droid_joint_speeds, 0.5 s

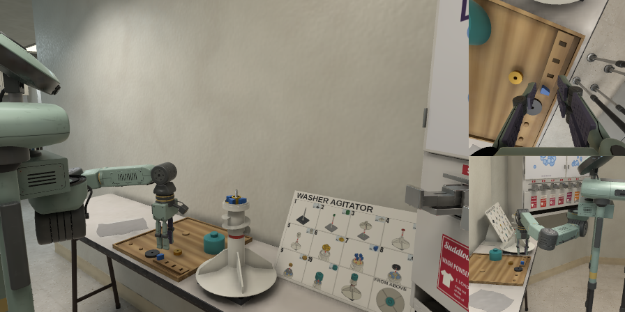R joints -75 92 79 134 81 97 4, 564 45 837, 0 0 -100, -90 -43 0, 36. Torso joints 598. Base. Camera 7 -867 1305, 69 71 -16, 72 -70 0

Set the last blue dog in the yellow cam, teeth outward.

[-0.13, -0.09, 0.08, 0.05, 0.11, -0.01, 0.65, 0.70, 0.000, 0.000, 0.000, 0.000]
